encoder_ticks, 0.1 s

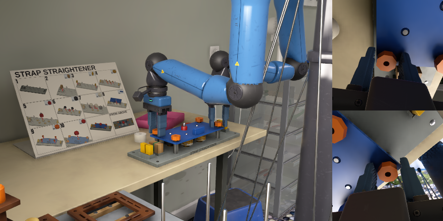R joints -48 -20 123 0 -103 101, 231 -45 55, 0 0 -100, -79 -61 0, 39. L joints -13 -7 112 0 -105 -101, 378 145 56, 0 0 -100, -91 41 0, 39. Torso joints 686. Base. Camera -185 1143 404, 46 -86 -24, -88 -47 0
1496,1820,3445,2048,877,3196,39,1897,1963,3325,2049,856,900,39,686,0,0,2048

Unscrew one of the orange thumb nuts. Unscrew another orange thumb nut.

1496,1820,3445,2048,877,3196,0,1897,1963,3325,2049,856,905,0,686,0,0,2048
